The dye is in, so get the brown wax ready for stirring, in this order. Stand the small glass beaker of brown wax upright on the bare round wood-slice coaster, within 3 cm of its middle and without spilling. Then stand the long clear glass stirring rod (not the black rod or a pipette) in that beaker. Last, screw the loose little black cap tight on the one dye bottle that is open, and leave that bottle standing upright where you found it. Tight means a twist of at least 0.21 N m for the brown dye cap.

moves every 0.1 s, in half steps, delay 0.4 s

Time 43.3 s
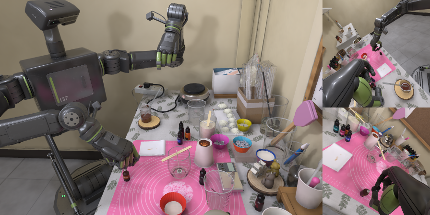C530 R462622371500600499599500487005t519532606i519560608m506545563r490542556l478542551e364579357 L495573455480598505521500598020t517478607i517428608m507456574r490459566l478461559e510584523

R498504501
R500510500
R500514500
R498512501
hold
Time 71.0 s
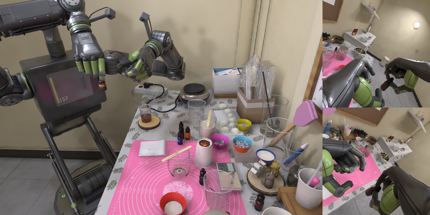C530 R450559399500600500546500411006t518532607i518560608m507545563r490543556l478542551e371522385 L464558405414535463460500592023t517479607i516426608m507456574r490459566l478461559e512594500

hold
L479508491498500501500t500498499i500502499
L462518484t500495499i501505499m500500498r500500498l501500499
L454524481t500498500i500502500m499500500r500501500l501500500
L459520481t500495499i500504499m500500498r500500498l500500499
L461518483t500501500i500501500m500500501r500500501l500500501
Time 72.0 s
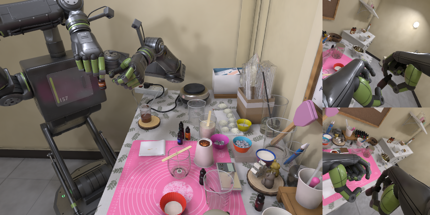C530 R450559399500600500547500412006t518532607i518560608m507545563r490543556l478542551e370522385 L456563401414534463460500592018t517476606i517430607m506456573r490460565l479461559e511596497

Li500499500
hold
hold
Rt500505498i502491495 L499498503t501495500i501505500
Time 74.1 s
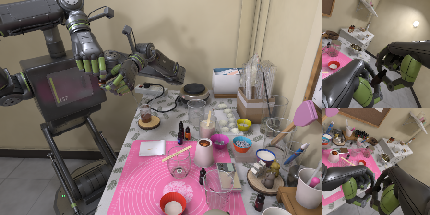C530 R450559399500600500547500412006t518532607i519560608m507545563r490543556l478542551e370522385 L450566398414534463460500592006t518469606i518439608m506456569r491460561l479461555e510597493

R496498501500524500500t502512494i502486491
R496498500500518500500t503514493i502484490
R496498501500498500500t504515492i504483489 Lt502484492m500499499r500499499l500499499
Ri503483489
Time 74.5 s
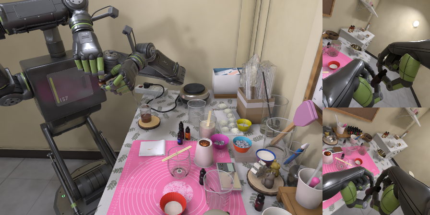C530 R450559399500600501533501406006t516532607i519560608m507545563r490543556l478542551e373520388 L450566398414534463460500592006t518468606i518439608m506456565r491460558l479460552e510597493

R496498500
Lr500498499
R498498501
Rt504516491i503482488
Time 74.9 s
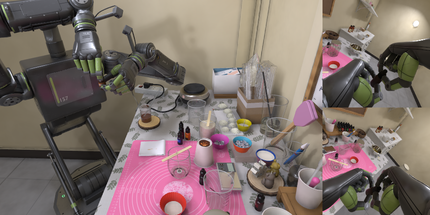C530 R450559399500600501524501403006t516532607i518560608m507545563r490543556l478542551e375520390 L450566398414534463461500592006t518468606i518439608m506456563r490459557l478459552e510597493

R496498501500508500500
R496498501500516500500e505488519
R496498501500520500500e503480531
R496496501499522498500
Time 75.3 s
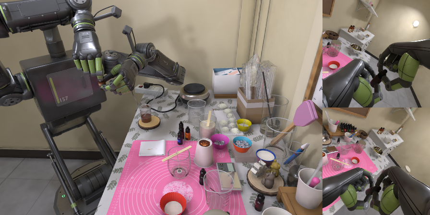C530 R450559399500600501526501403006t516532607i519560608m507545563r490543556l478542551e374520389 L450566398414534463461500592006t518468606i518439608m506455563r490457556l478458551e510597493

R496496501500522500500
R497498499500522500500
R497498499500520500500
R496496500500520500500e507488525
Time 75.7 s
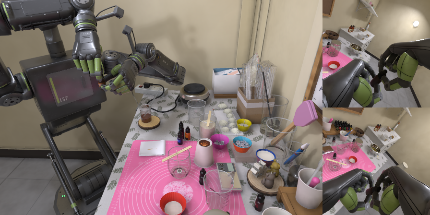C530 R450559399500600501517501401006t516532607i519560608m507545563r490543556l478542551e375518393 L450566398414534463461500592006t517468606i518439609m506455563r490457556l478458551e510597493

R496496501500522500500e505482535 Lt503485493i504518487
R496496501500522500500
R498498501500520500500
R497498499500520500500
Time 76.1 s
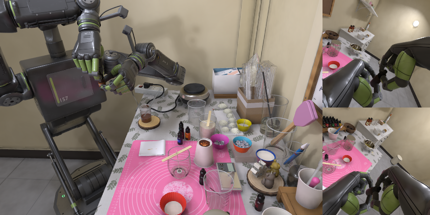C530 R450559399500600501502501400006t516532607i519560608m507545563r490543556l478542551e378517396 L450566398414534463461500592006t517468606i518438609m506455563r490457556l478458551e510597492

R497498497500514500500
hold
R496498500
hold
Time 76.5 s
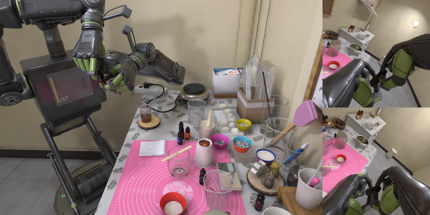C530 R450559400500600501487501401006t517531607i519559608m507545563r490543556l478542551e380515401 L449566398414534463461500592005t517467605i519439608m506455563r490457556l478458551e510597492

Lt502487495
R498498501500508500500
R498498501500516500500t504517490i503483489
R496498501500520500500e521512499
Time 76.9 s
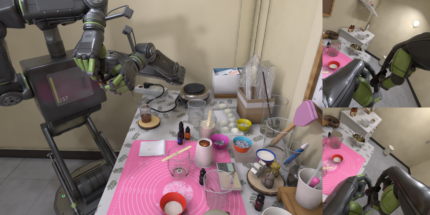C530 R450559399500600501481501402006t517531607i519559608m507545563r490543556l478542551e381515402 L450566398414534463461500592005t517467605i519439608m506455563r490457556l478458551e510597492

R496498501500522500500e524518491
R498498501500522500500
R498498501500522500500e513500517
R496498501500522500500e508492527
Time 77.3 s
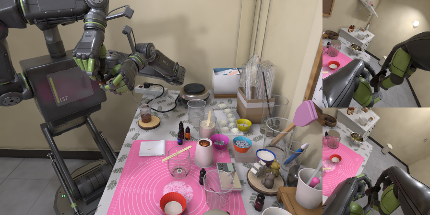C530 R450559400500600501476501403006t517531607i519559608m507545563r490543556l478542551e382515403 L449566398414534463461500592005t517467605i519439608m506455563r490457556l478458551e510597492

R496496501498520501500e507492529
R496498501500520500500e509494529
R496498501500520500500e509494529
R497498499499514498500t507517490i502484490
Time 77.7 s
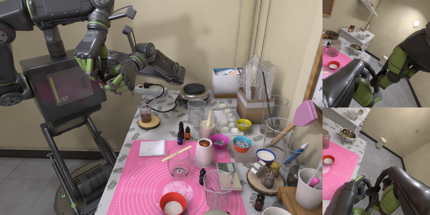C530 R450559400500600501461501408006t515532607i520559608m507545563r490543556l478542551e386517403 L450566398414534463461500592005t517467605i519439608m506455563r490457556l478458551e510597492

hold
R497498499
hold
Rt504514492i502487492
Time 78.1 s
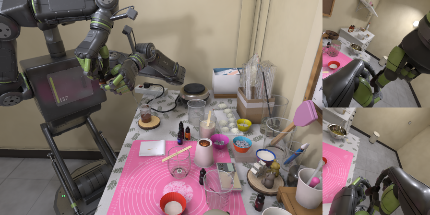C530 R449559400500600501448501415005t515532607i520559608m507545563r490543556l478542551e388515410 L450566398414534463461500592005t518467605i519439608m506455563r490457556l478458551e510597492

Rt502506497i501495497 Lt502487496i503518487
Rt499499500i499501500
R497498499t499497500i497503500
Rt500494500i499505500
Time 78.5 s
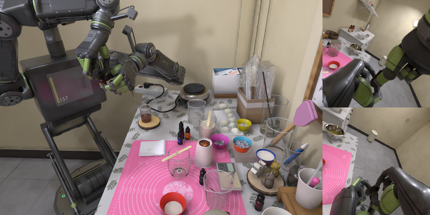C530 R450559400501600501446501416005t517532607i519559608m507545563r490543556l478542551e388515410 L450566398414534463461500592005t518467605i519439608m506455563r490457556l478458551e510597492

Rt500492499i498510499m500499505r500499502l500499501
Rt500493501i498508500m500498507r500498506l500498505 Lt502485493
Rt501498500i499504500m500498508r500498504l500499504
R496498501500496500500m500500506r500498506l500499503
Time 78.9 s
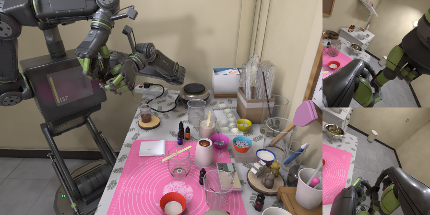C530 R450559400501600501446501416007t516530607i519560608m507545563r490543556l478542551e388515410 L450566398414534463461500592006t519468606i519439607m506455563r490457556l478458551e510597492

R496500500500466500500t501502499r500499505l501498503e484504470
R497498497500432500500t500501499m500501502r500499505
R498498494502414499500r500500502l501499502e439488457
R497496497500412500500m500500501r500500501l500500501
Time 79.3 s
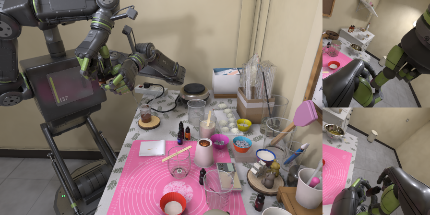C530 R450559400501600501446501416019t517523607i517569608m507543570r490541560l478540555e388515410 L450566398414534463460500592007t519469607i519440607m506455563r490457556l478458551e510597493

R498498501499412498500l500501501
R500500500499414498500
R499498498500444500500l500501501
R497498499500480500500
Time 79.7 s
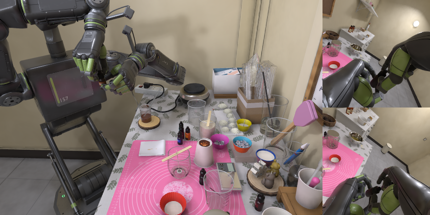C530 R450559399500600501484501401017t517524606i517569608m507544573r490540565l479538558e380514402 L450566398414534463460500592007t519469607i519440607m506455563r490457556l478458551e510597492

hold
hold
Rt500504500i500495500
Rt500505500
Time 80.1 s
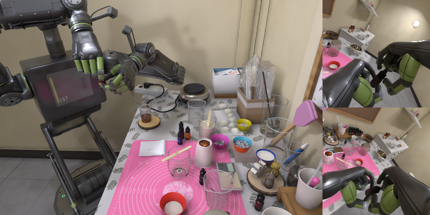C530 R450559399500600500540500408017t517524606i517569608m507544574r490540566l479539559e369516391 L449566398414534463460500592007t519469607i519440607m506455563r490457556l478458551e510597493

Ri500495500 Lt501484492i503516490
R496498501i500495500
Rt500502500i500495500
Rt500502500i500495500
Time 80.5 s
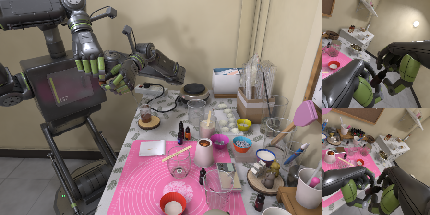C530 R450559399500600500541500409016t517525606i517568608m507544574r490540566l478539559e369516391 L450566398414534463460500592007t519469607i519440607m506455563r490457556l478458551e510597493

Rt500503500i500495500
Rt500501499i500498499
Rt501508496i502492495m500500498r500500498l501500499
Rt502515493i503486491m500500497r500500497l501500497
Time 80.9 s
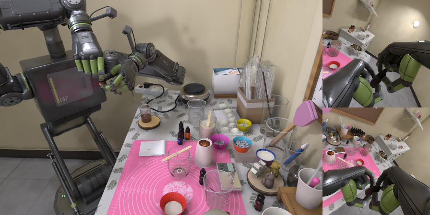C530 R450559399500600500541500409008t517530606i518561608m507544574r490540566l478539559e369516391 L450566398414534463460500592007t519469607i518440607m506455563r490457556l478458551e510597493

Rt502516492i503485490m500500497
Rt502518491i503483490m500500497r500500497l501500497
Rm500500497r500500497
Ri503482489m500500497l500500498
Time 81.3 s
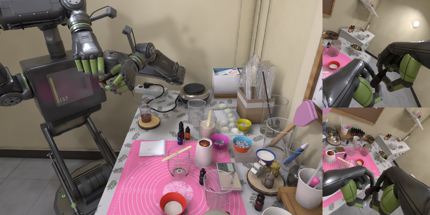C530 R450559399500600500541500409005t517531606i519559608m507544573r490540565l479539558e369516391 L450566398414534463460500592007t519469607i518440607m506455563r490457556l478458551e510597493

Rm500500497r500500497l500500498
hold
Rm500500497r500501497l500501498
hold
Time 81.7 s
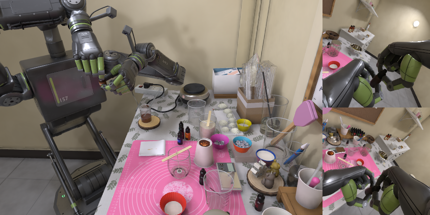C530 R450559399500600500541500409004t517532607i518559608m507544569r490540561l479539555e369516391 L450566398414534463460500592006t519469607i518440607m506455563r490457556l478458551e510597493

hold
R496498500500508500500m500501498r499501499l500501499 Lt500484492
R496498500500514500500
R498498501500518500500
R498498501500520500500r500501499l500501499
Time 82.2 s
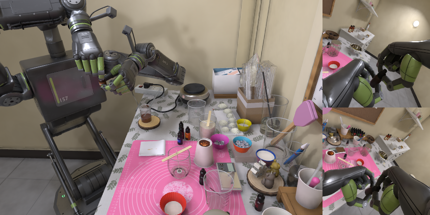C530 R450559399500600500541500409004t517532607i518559608m507544565r490541558l479540552e369516391 L450566398414534463460500592006t519469607i518440607m506455563r490457556l478458551e510597493

R498498501500520500500
R496498500500518500500
R496498500500518500500
R496498500500520500500
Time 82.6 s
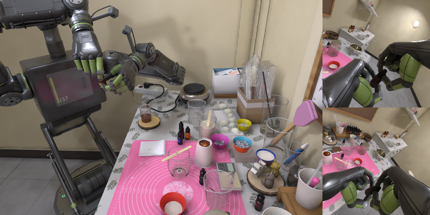C530 R450559399500600501533500406005t517532607i518559608m507545563r490541557l478541551e370516393 L449566398414534463460500592006t519469606i518440607m506455563r490457556l478458551e510597492

R498498501500518500500
R498498501500518500500
R498498501500520500500 Lt501486494i504517489
R496498500500520500500
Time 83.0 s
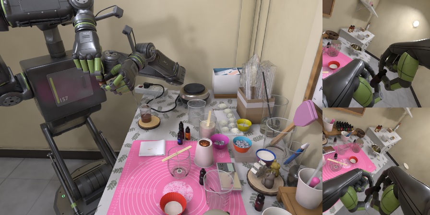C530 R450559399500600501519501402005t516532607i518559608m507545563r490542556l478542551e373515396 L450566398414534463461500592006t518468606i518439607m506455563r490457556l478458551e510597492

R496498500499518498500
R496498500499518498500
R498496501500512500500
hold
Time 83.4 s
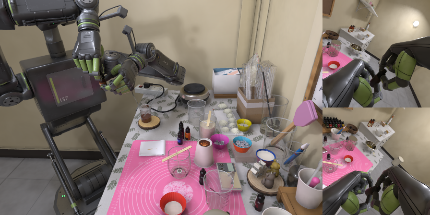C530 R450559399500600501505501400005t515532607i518559608m507545563r490542556l478542551e376515398 L450566398414534463461500592005t518467605i518439608m506455563r490457556l478458551e510597492

Rt506518489r500501500
R496498500
hold
R497498499500502500500
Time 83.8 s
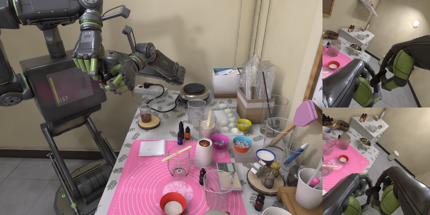C530 R450559399501600501494501400005t515532607i518559609m507545563r490542556l478542551e378515400 L449566398414534463461500592005t517467605i518439608m506455563r490457556l478458551e510597492

R498498501500508500500
R498498501500514500500 Lt502487495i504518487
R498496501500518500500
R497498499500518500500
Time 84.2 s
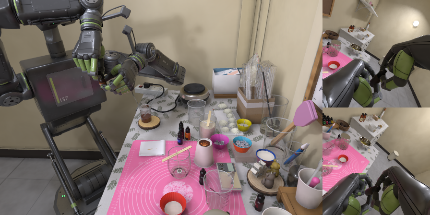C530 R450559399500600501494501400005t515532607i518559608m507545563r490543556l478542551e378515400 L450566398414534463461500592005t517467605i518439608m506455563r490457556l478458551e510597492

R497498499500518500500
R497498499500518500500e518506502
R497498499500518500500 Lt502488496
R497498499500518500500e519512499
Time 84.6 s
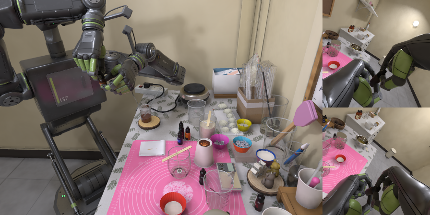C530 R450559400500600501486501401005t515532607i518559608m507545563r490543556l478542551e380515402 L450566398414534463461500592005t517467605i518439608m506455563r490457556l478458551e510597492

R497498499500518500500
R497498499500518500500
Rt508518488i504483490
hold
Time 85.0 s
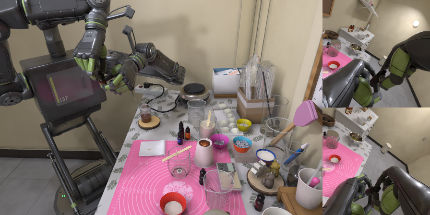C530 R450559400500600501474501404005t514532607i518559608m507545563r490543556l478542551e383516403 L450566398413534463461500592005t517467605i519438608m506455563r490457556l478458551e510597492

R497498499499502498500
hold
R499498498
R498498501 Lt502488497i503519486
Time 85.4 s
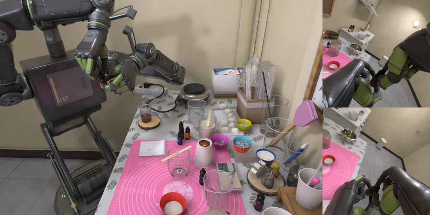C530 R450559400500600501464501407005t514532608i518559608m507545563r490543556l478542551e386517403 L450566398414534463461500592005t517467605i519438608m506455563r490457556l478458551e510597492

hold
hold
R497498499t506520487i504483490
Rt505518490i503485492
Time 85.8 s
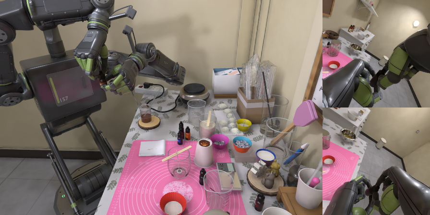C530 R450559400501600501463501407005t515532608i518558608m507545563r490543556l478542551e386517403 L450566398414534463461500592005t517467605i519438608m506455563r490457556l478458551e510597492

Rt502508496i501494497
Rt500499500i500501500
Rt500497501i500503500
Rt500495501i499506500
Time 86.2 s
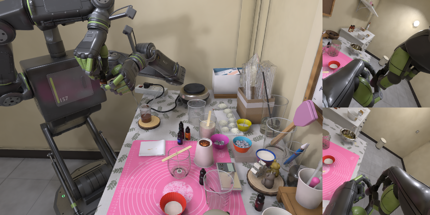C530 R450559400501600500463501407004t517532608i518558608m507545563r490543556l478542551e386517403 L450566398414534463461500592005t518467605i520439608m506455563r490457556l478458551e510597492

Rt501492499i499511499m500499504r500499502l500499503
Rt501491499m500498507r500498506
Rt501493499m500498507r500499505l501498506 Lt502485493i502517488
R498498501500498500500t501501499m500500506r500499503l500499503
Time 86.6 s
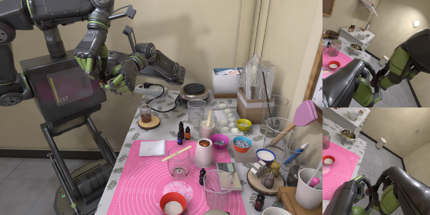C530 R450559400501600500463501407006t515531608i518559608m507545563r490543556l478542551e386517403 L450566398414534463460500592006t519468606i520439608m506455563r490457556l478458551e510597492

R497498499500474500500m500501504r500500502l500500503
R499498498500444500500r500500502l500500502e459486481
R497498497500428500500m499500502r500500502e444482476
R496498500500424500500r500500502
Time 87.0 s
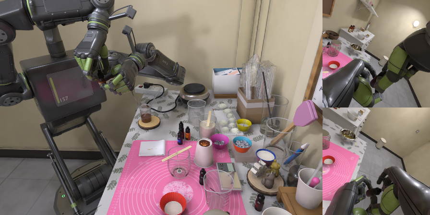C530 R450559400501600500463501407020t516521608i517569607m507543569r490541561l478540554e386517403 L449566398414534463460500592007t519470608i520440607m506455563r490457556l478458551e510597492

R498498501502424499500m500500501r500500502l501500501 Lt500483492i503516490
R500498500502426499500
R500498500500448500500r500499501e466512466
Rr500499501l500499501
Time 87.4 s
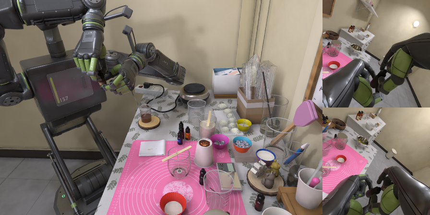C530 R450559399500600500496500400018t517524607i517569607m506544573r490541563l478540558e378515400 L450566398414534463460500592007t520470608i519441606m506455563r490457556l478458551e510597492

R497498503
hold
Rt500502500i500498501
R496498501t500503499i500498500m500500499
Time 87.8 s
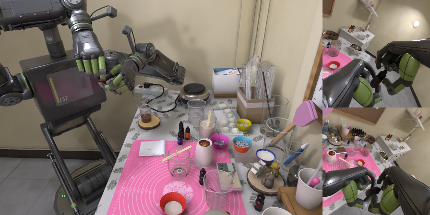C530 R451559399500600501544501410017t517524607i517569607m506544574r490541565l479540559e369517390 L449566398414534463460500592007t519470608i519440606m506455563r490457556l478458551e510597493

R496498506t500502500i500498500m499500500
Rt500504500i500495500
hold
Ri500495500
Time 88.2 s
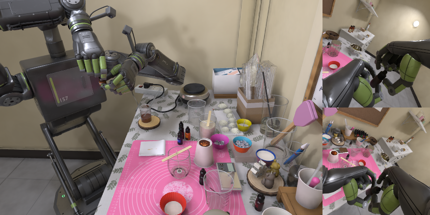C530 R451559399500600500546500411016t517525607i517569608m506544574r490540566l479539559e369517390 L450566398414534463460500592007t519470608i520440606m506455563r490457556l478458551e510597493

Rt501502500i501495500m501500500
Ri501495500
Rt500498500i501494500
Rt500499499i500499499
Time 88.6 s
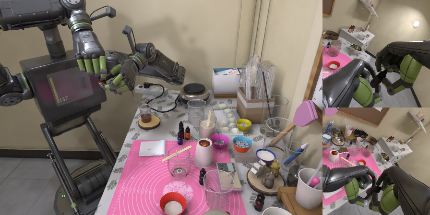C530 R450559400500600500545500411010t517529607i517564608m506543574r490540566l479539559e369517390 L450566398414534463460500592007t519470608i520440606m506455563r490457556l478458551e510597493

Rt501506497i501495496m500500499r500500499l500500499
Rt501514494i502489493m500500497r500500497l501500497 Lt502483491
Rt501518492i503484491
Rt501516492m500500497r500500497l501501497
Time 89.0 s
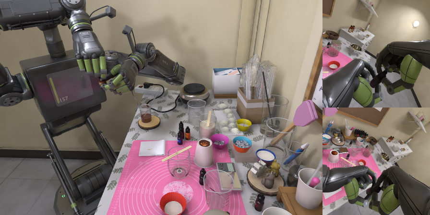C530 R450559400500600500545500411008t518529607i518559609m507543574r490540566l479539559e369517390 L450566398414534463460500592007t518470608i520440606m506455563r490457556l478458551e510597493

Rt502517491i504482489m500500497r500500497l501501497
Rm500500497r500500497
Rm500500497r500500497l500500498 Li502515491
hold
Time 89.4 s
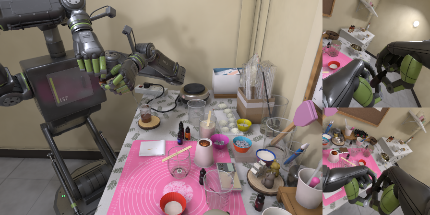C530 R450559400500600500545500411005t518532606i518559608m507543571r490540563l479539557e369517390 L450566398414534463460500592007t519469607i520440606m506455563r490457556l478458551e510597493

Rm500500497r500501497l500500498
hold
Rm500500497l500501498
hold
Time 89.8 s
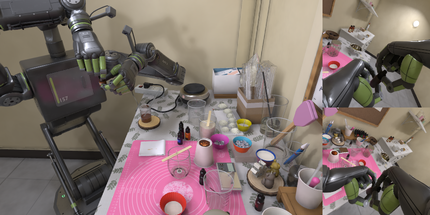C530 R450559400500600500545500411005t518532607i518560608m507543567r490540560l479540554e369517390 L450566398414534463460500592007t519469607i519440606m506455563r490457556l478458551e510597493

R496498501499506498500m500501498r499501499l500501499
R496498501499514498500
R496498501500518500500
R498498501500520500500m500501500r500502499l500501500
